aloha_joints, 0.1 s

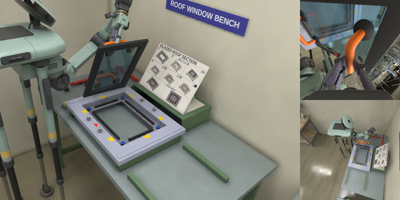R joints -12 109 37 86 -146 -107 -99, 438 -265 476, -54 -41 -74, -8 -84 53, 16. Torso joints 607. Base. Camera -332 -1270 953, 62 58 -53, 72 -69 8
[-0.218, 1.898, 0.641, 1.495, -2.555, -1.868, -1.736, 0.14, 0.607, 0.000, 0.000, 0.000]

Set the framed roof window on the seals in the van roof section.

[-0.225, 1.888, 0.642, 1.503, -2.556, -1.871, -1.736, 0.00, 0.607, 0.000, 0.000, 0.001]
